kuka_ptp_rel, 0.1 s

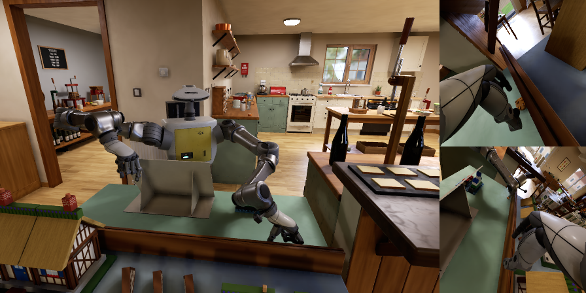R joints 126 112 -107 134 115 -58 -1, 463 -358 259, -2 -1 -100, 71 70 -2, 34, tips 13 16 134, 16 86 135, 7 47 80, -11 43 71. L joints 82 25 -82 64 56 -94 115, 808 132 37, 0 0 -100, -52 -85 0, 29, tips 15 -19 122, 17 -82 124, 6 -47 80, -11 -43 71. Torso joints 545. Base. Camera 1336 -342 637, -88 37 -30, 38 92 0

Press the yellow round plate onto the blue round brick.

L: PTP_REL {A1 -0.35, A2 -0.65, A3 -0.08, A4 -0.79, A5 -0.27, A6 0.22, A7 0.55}
L: GRIP(29.4)
